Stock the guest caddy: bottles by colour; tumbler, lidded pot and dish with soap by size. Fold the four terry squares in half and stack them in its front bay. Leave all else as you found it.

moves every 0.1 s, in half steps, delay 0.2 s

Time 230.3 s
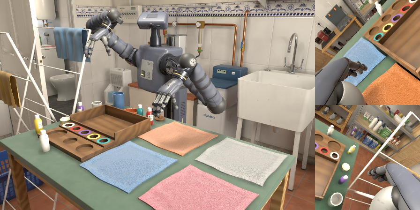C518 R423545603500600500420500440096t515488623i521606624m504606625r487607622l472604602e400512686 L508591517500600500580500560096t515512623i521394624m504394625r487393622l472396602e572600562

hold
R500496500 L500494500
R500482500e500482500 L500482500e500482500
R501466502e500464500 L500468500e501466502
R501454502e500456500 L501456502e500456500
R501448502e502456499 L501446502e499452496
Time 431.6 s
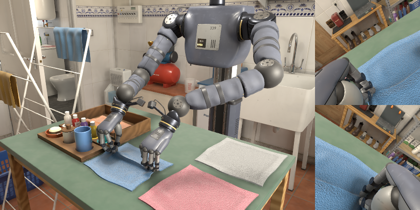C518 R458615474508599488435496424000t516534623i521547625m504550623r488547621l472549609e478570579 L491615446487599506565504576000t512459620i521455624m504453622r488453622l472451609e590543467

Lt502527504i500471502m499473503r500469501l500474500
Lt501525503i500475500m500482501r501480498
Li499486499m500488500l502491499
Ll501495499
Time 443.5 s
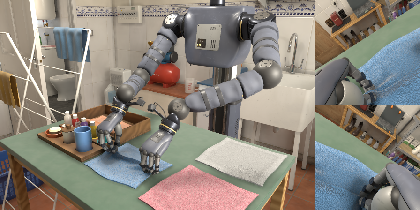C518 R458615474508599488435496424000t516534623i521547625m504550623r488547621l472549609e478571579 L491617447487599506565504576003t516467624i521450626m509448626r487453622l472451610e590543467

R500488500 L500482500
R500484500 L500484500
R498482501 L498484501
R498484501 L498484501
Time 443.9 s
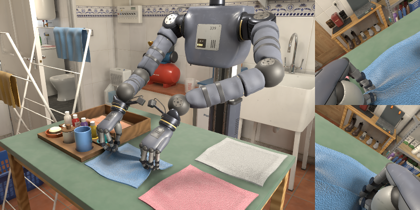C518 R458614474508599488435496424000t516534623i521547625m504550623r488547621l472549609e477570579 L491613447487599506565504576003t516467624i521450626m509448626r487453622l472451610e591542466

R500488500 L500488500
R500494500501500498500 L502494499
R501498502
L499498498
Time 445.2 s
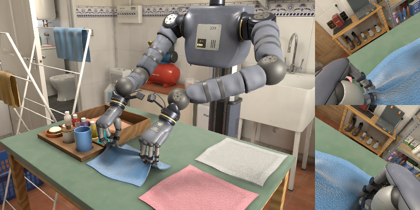C518 R458609474509599489435497424000t516534623i521547625m504550623r488547621l472549609e476569578 L491609446487599506565504576003t516467624i521450626m509448626r487453622l472451610e591540465

R502470499 L500472500e502480493
R502470501 L500470500
R501468502 L500468500
R501468502 L502470501
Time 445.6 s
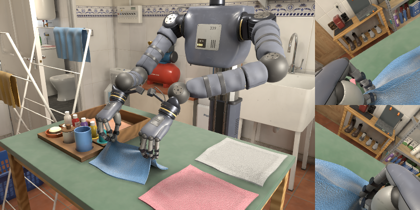C518 R458603474509599488435497424000t516534623i521547625m504550623r488547621l472549609e475568578 L491603446487599506565504576003t516467624i521450626m509448626r487453622l472451610e592537464

R502468501 L502468501
R503470503 L503468503
R506468507 L504468507
R509468510 L509468510
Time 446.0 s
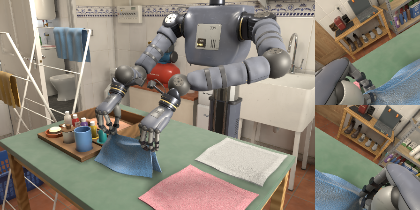C518 R458596474509599489435497424000t516534623i521547625m504549623r488547621l472549609e474567578 L491596446487599506565504576003t516467624i521450626m509448626r487453622l472451610e593533463

R512468515 L512468515501500498500
R517468518 L515468519
R518468520502498499500e487496507 L518466520e516480492
R518466522 L520466520e518476491
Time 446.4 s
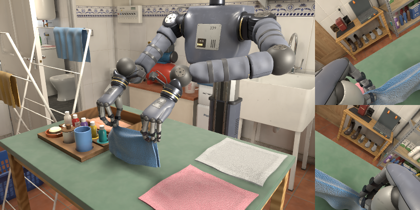C518 R460589477509599488435497424000t516534623i521547625m504549623r488547621l472549609e473566578 L493589449488599507565503576003t516467624i521450626m509448626r487453622l472451610e595530462

R521468524502500499500 L521468524502500499500e517482494
R523470525 L521470526
R526472528502498499500 L524474529501502498500
R527474532 L527476532
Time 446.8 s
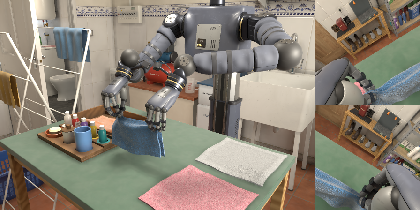C518 R464582481509599489435497424000t516534623i521547625m504549623r488547621l472549609e471565580 L497582453488599507565502576003t516467624i521450626m508448626r487453622l472451610e600526460

R530478536502498499500 L530476536499502498500
R535480538502496499500 L533478539499504498500
R535480540502496499500 L535480540
R533480541502496499500 L535480540501504498500
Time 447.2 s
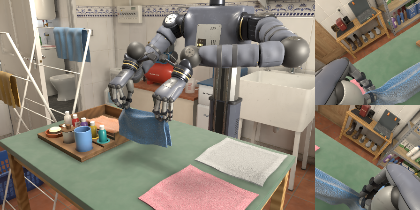C518 R470576488509599490436498423000t516534623i521547625m504549623r488547621l472549609e470566583 L503576461489599508566501575003t516467624i521450626m508448626r487453622l472451610e604524459

R531482541 L529482542
R525484541504498499500 L523484542t504461481e510486497
R511488543504498499500 L511488543499504498500
R499490544502496499500 L499492546
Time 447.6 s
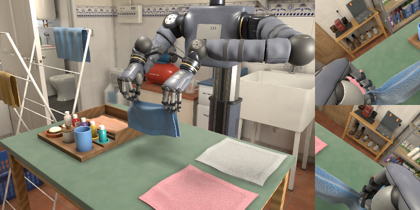C518 R478572498509599491438499421000t516534623i521547625m504549623r488547621l472549609e470568587 L510572470490599508568501573003t516467624i521450626m508448626r487453622l472451610e609523459

R485494547 L486494549
R474498550 L474496550502502499500
R467500550500498500500e480494557 L467498550
R466500550 L466500550500502500500
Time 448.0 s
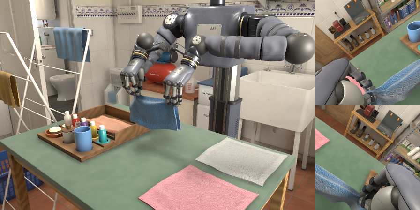C518 R478570508509599493440500420000t516534623i521547625m504549623r488547621l472549609e468569593 L511570480491599508569500572003t516467624i521450626m508448626r487453622l472451610e606522459

R466500550 L466500550
R466500550502498499500 L466500550499502498500
R466498550 L466500550e441500513
R466500550500498500500 L466500550500502500500e440500518
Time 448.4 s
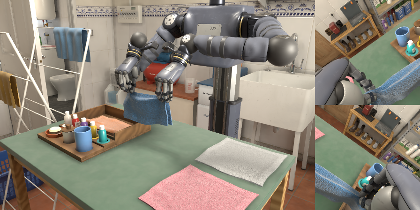C518 R470570519509599493440500420000t516534623i521547625m504549623r488547621l472549609e464568606 L503570491492599508570500571003t517467624i521450626m508448626r487453622l472451610e593523460

R466500550 L466500550e443502519
R466500550501498502500 L466500552498502501500
R466498550 L466500550
R466498550i497480489 L466500550500502500500
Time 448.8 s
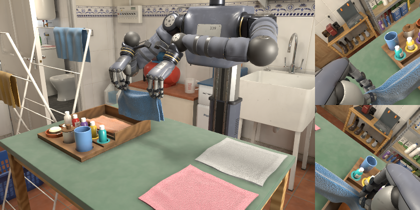C518 R463570530510599493441500419000t516534623i521547625m504549623r488547621l472549609e462566620 L495570502492599509571499570003t517467624i521450626m508448626r487453622l472451610e580524464

R465500548502498499500 L466500550
R465500548 L466498550
R466500550 L467498550500502500500e450496532
R466500552500498500500 L467500550e453496533
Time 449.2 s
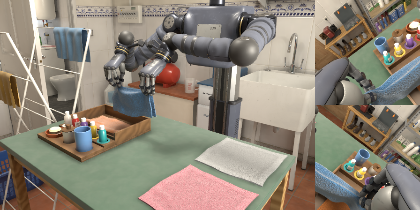C518 R455570541509599494443500418000t516534623i521547625m504549623r488547621l472549609e461561634 L488570513493599508572500570003t517467624i521450626m508448626r487453622l472451610e568525470

R466500550 L466500550e452498537
R466500550 L466500550500502500500
R466500550 L466500550
R467500548501498502500 L467500550500502500500
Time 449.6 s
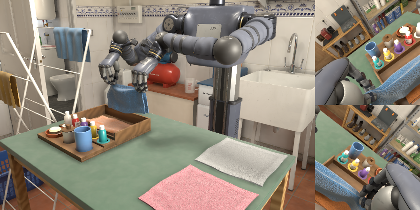C518 R447570552509599494444500417000t516535623i521547625m504549623r488547621l472549609e463555648 L480570524493599508572500569003t517467624i521450626m508448626r487453622l472451610e557525478

R470504543 L472502544
R475508540502498499500 L477506537
R483512529 L483512529502502499500
R489518521503500497500 L489518521
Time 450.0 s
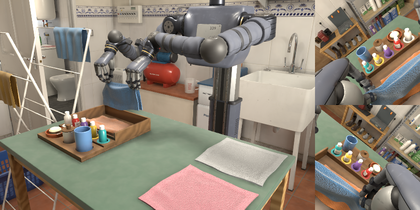C518 R439570563509599494444500417000t516535623i521547625m504549623r488547621l472549609e468552658 L473570535493599508573499568003t517467624i521450626m508448626r487453622l472451610e548526487

R497522513505500497500 L497524511503500497500
R502524506 L502526506503500497500
R503524503504500499500 L503524503503500497500e501506502
R503520503503500497500 L503518503
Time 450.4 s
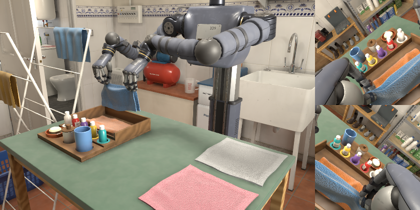C518 R437574568511599496445503417000t516535623i521547625m504549623r488547621l472549609e471553661 L470574540495599509574497567003t517467624i521450626m508448626r487453622l472451610e545528491

R502512501 L502512501502500499500
R502508499 L502508501
L502504499
hold
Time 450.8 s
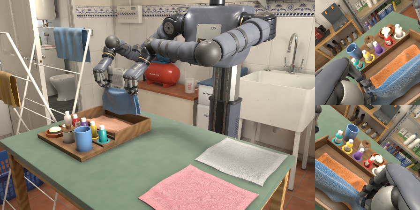C518 R437578569512599498445505417000t516534623i521547625m504549623r488547621l472549609e472554661 L470578541496599511574495567003t517467624i521450626m508448626r487453622l472451610e545530492

hold
hold
hold
hold
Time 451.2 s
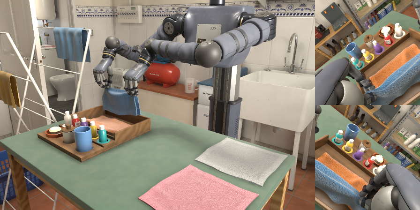C518 R437579569512599498445505417000t516534623i521547625m504549623r488547621l472549609e473554661 L470579541496599512574495567003t517467624i521450626m508448626r487453622l472451610e545530492

hold
hold
hold
hold
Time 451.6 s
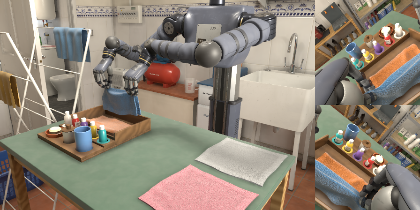C518 R437579569512599498445505417000t516534623i521547625m504549623r488547621l472549609e473554661 L470579541496599511574495567003t517467624i521450626m508448626r487453622l472451610e545530492

hold
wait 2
R500502500 L500504500
R500506500502500499500 L500510500
R501510502 L500518500501500498500
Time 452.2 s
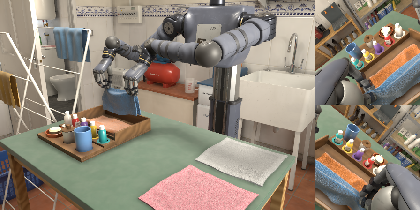C518 R437579569512599498445505417000t516534623i521547625m504549623r488547621l472549609e473554661 L470579541496599511574495567003t517467624i521450626m508448626r487453622l472451610e545530492

R500512500501500498500 L500524500
R502516499501500498500 L500528500502500499500e507528504
R500516500502500499500 L500530500504500499500e510540508
R500516500502500499500 L501530498503500497500e510534506
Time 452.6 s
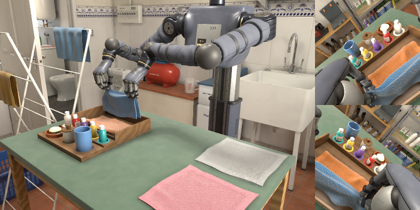C518 R437581569513599499445507417000t516534623i521547625m504549623r488547621l472549609e473554661 L470583541497599512574494567003t517467624i521450626m508448626r487453622l472451610e545532492

R500516500503500497500 L501528498
R499516498 L499524496501500498500
R497516495503500497500 L497520495503500497500
R494518493503500497500 L494518493503500497500
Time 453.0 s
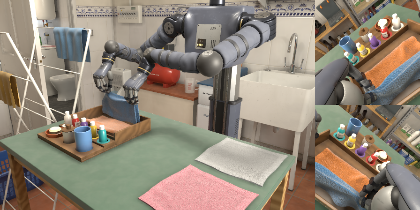C518 R437584569514599501445509417000t516534623i521547625m504549623r488547621l472549609e473555660 L470589541499599514573491567003t517467625i521450626m508449626r487453622l472451610e547539493

R494516491503500497500 L494514493503500497500
R494516491503500497500 L494512493505500497500
R492516494505500497500 L494514491505500497500
R492516492505500497500 L494514491505500497500
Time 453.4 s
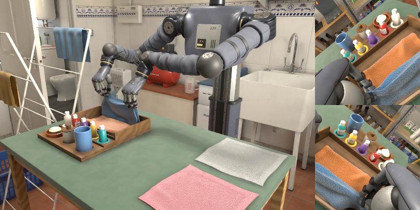C518 R436589567517598504445512417000t516534623i521547625m504549623r488547621l472549609e471556658 L469593540501599517573487567003t517467625i521450626m508449626r487453622l472451610e548541494

R493516489503500497500 L494514491503500497500
R493516489503500497500 L493514489503500497500
R491514490503500497500 L493512489503500497500
R489514488503500497500 L491512490503500497500
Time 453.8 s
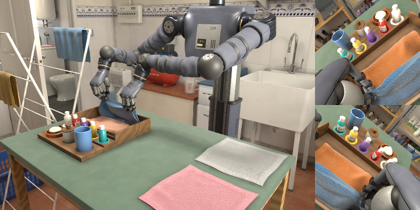C518 R435592566520598507446517418000t516534623i521547625m504549623r488547621l472549609e469556655 L468597538504598520573483566003t517467625i521450626m508449626r487453622l472451610e548542494

R491516488503500497500 L491512490503500497500
R491514488503500497500 L491512488503500497500
R491514488503500497500 L491512488503500497500
R490514486 L491514488503500497500
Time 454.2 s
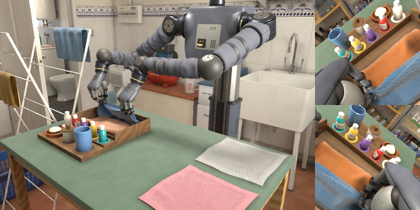C518 R432596563522597510446520418000t516534623i521547625m504549623r488547621l472549609e467557651 L466599536506597523572480566003t517467625i521450625m508449626r487453622l472451610e548543495

R490514486504500499500 L491514490503500497500
R489516488503500497500 L491512490503500497500
R489516488503500497500 L491512488
R491514488 L491512488504500499500
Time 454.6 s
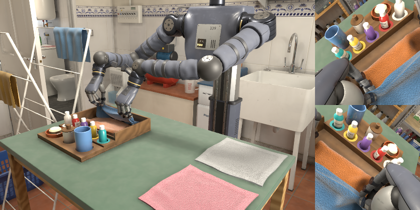C518 R430599560524596512447524419000t516534623i521547625m504549623r488547621l472549609e465559646 L464602533509596525572476565003t517467625i521450625m508449626r487453622l472451610e548544496

R491514488504500499500 L493512487503500497500
R491514488503500497500 L493512487503500497500
R490514486503500497500 L491512490503500497500
R491516488503500497500 L491512490503500497500e493496506
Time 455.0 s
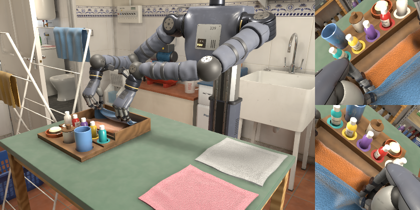C518 R428603558526596515447527419000t516534623i521547625m504549623r488547621l472549609e464561641 L462605531511596527571473565003t517467625i521450625m508449626r487453622l472451610e547544497

R489514488 L491512488503500497500
R489514488503500497500 L491512488
R491514488 L491510490504500499500
R488512487504500499500 L491510488503500497500
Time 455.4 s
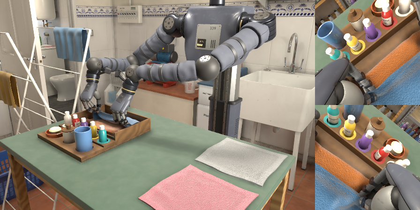C518 R426606555528595517448529420000t516535623i521547625m504549623r488547621l472549609e463562637 L459608528513595530571470564003t517468625i521450625m508449626r487453622l472451610e546544499

R490512486 L491510488503500497500
R491512488501500498500 L491510490503500497500
R489512490503500497500 L493510489e491490506
R491512490503500497500 L494508491501500498500
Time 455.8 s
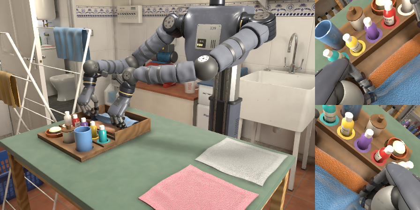C518 R423609552529594519448532421000t516535623i521547625m504549622r488547621l472549609e462563631 L457610526514593532570467563003t517468625i521450625m508449626r487453622l472451610e545544501

R491510488 L491506490503500497500
R494508491502500499500 L494506491
R495504495 L497504495
hold
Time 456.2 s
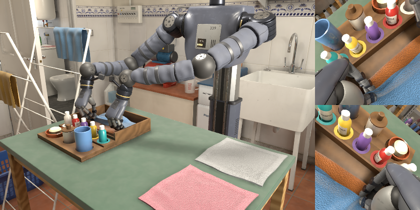C518 R421611550531593521449535421000t516535623i521547625m504549622r488547621l472549609e461563626 L456612524516593534570465562003t516468625i521450625m508449625r487453622l472451610e543543503

R500500500
hold
hold
R499500498 L499500496
R497500497 L497500495
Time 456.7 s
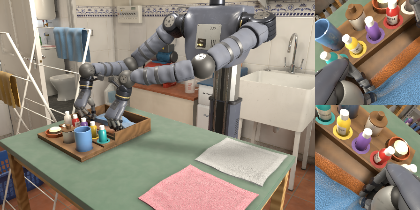C518 R421612550531593521449535422000t516535623i521547625m504549622r488547621l472549609e461563625 L455613523516593534570465563003t516468625i521450625m508449625r487453622l472451610e542543504

R495500495 L494500493
R494500493 L494500491
R494500491 L494500491
R494500493 L494500491
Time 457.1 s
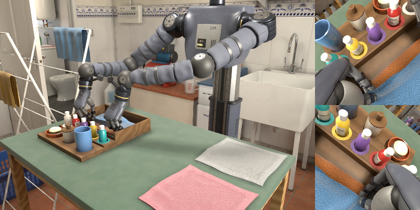C518 R420612549531593521449535422000t516535623i521547625m504549622r488547621l472549609e461563624 L455613523516593534570465563003t516468625i521450625m508449625r487453622l472451610e542543505

R495500495 L494500491
R497500495 L495500495
L498500499
hold
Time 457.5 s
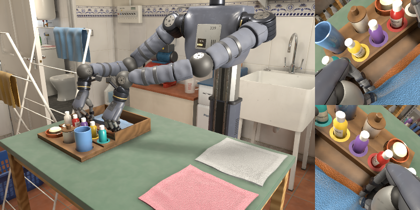C518 R419612547531593521449535422000t516535623i521547625m504549622r488547621l472549609e460563622 L453613521516593534570465563003t516468625i521450625m508449625r487453622l472451610e541542506

hold
R500500500t503529487i497483492m501498499r500502501l500502500 L499500498t503464483i498519490m497510494r500499500l500499500
Rt501515495i499498498m500507501r499509501l499507501 Lt501480493i500502499m497500498r500492500l498492501
R498500499t500497501i500514501m500516503r499521502l499518501 L499500498t499500498i500488500m497487500r499482500l500485501
R497500497t500488502i500518501m500517502r500515500l500520500 L499500496t499508500i500483500m498484501r500481500l500481500
R499500496t501484502i499518500m500514501r501509499l501514499 L497498495t499510500i499486498m498485500l501488499
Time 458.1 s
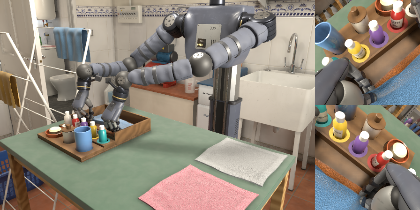C518 R419612547531593521449535422000t515538622i522549625m504551623r487550622l472551609e460563622 L452613520516593534570465563003t516467625i521449626m506448625r487451622l472449610e540542507

R499498496t500490501i499511499m500506500r501505499 Lt499509501i500489499r501494500l502495499
Ri499504499 L498498499t500503500i500496500m499497499l501497499
R499498498498500501500t500500501m500503501l500501500 L498498499499500502500i500499501
R499498496 L497498497t500499500m500501500
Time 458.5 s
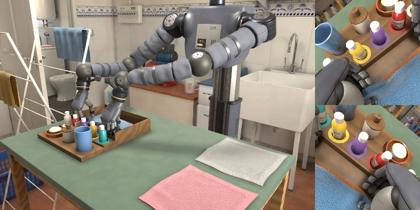C518 R418612546531593521449535422027t515525624i521568626m504566624r488565622l472570609e460563621 L452613519516593534569465563028t515475624i521433625m504431625r487432622l472432610e540542507

R497498497498500501500t500501500m500503501 L499498496498500501500
R498498499499500502500 L499498496498500501500
R499498498499500502500 L499498498499500502500
R499498498m500503501 L499498498
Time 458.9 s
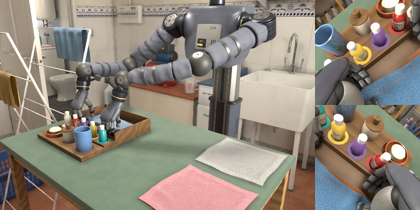C518 R418612546531593520449534421028t515525625i521569625m504567625r488568622l472571609e460563621 L451612519515593533570466563028t515475624i521431626m504432625r488432622l473430609e540542507

Rm500503501 L499498498498500501500
hold
L498500501
Rm500503500
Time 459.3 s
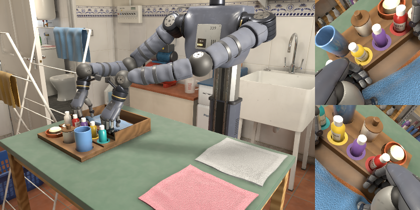C518 R418611546530593519448533421028t515526624i521569625m504568625r488568622l472571609e460563621 L451612518514594532570468563028t515475624i521431626m504432625r488432622l473430609e540541506

hold
R499500498498500501500
R500496500 L502496499
R500490500499500502500 L502490499499500502500
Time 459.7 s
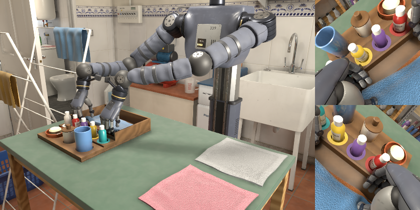C518 R418611546530593519448533421028t515526624i521569625m504568625r488568622l472571609e460563621 L451612519514594532570468563028t515475624i521431626m504432625r488432622l473430609e540541507

R501482502497500505500m499503501 L499480498495500505500
R503476503493500506500m500499500 L500474500493500506500
R503470503491500506500m500498500 L502470501493500506500
R505468505491500506500 L503466503493500506500
